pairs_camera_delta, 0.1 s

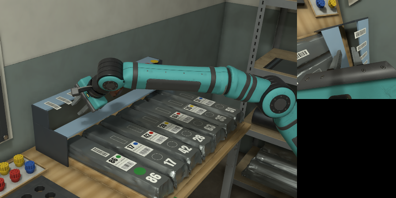R -249 29 1254, -59 47 66, -57 -82 8, 30. Camera 782, 5 -90 -43

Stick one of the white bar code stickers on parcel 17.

position x=-66 y=-3 z=+11 rotation rx=+4.4 ry=-2.5 rz=+5.8
